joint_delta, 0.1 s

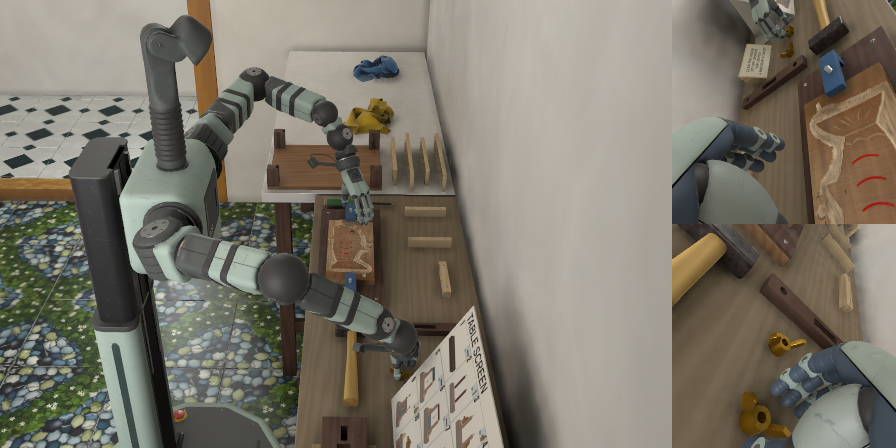R joints 106 34 32 78 4 -34 -98, 553 -202 29, -1 0 -100, 28 96 0, 36, tips 13 15 105, 18 63 105, 4 64 105, -10 64 103. L joints 129 72 46 113 43 -20 -104, 446 270 136, 1 -1 -100, -49 87 -1, 81, tips 12 10 103, 18 -89 104, 4 -90 106, -11 -90 103. Torso joints 717. Base. Camera 442 -1450 1217, -2 84 -54, 100 2 0

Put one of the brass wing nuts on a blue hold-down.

R486497500493493505498499t500500500i500499500m500500500r500500500 Lt500500500i500500500m500500500r500501500 B500500500
